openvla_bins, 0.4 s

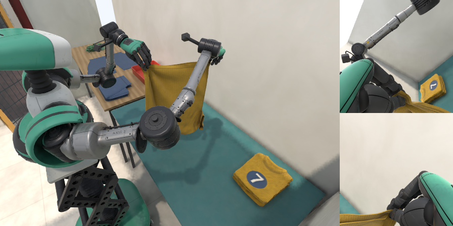R 170 -239 826, -3 37 93, 53 -78 32, 0, tips 13 42 124, 21 48 125, 5 52 127, -12 47 122, -28 49 109. L -109 -199 784, 53 70 47, -56 -13 82, 0, tips 15 -40 125, 22 -51 126, 6 -49 127, -12 -47 122, -28 -49 109. Base. Camera 1717, -2 -75 -66

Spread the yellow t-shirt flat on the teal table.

128 128 128 128 128 128 0 128 128 128 128 128 128 128 128 128 128 128 128 128 128 128 128 128 128 128 128 128 0 128 128 128 128 128 128 128 128 128 128 128 128 128 128 128 128 128 128
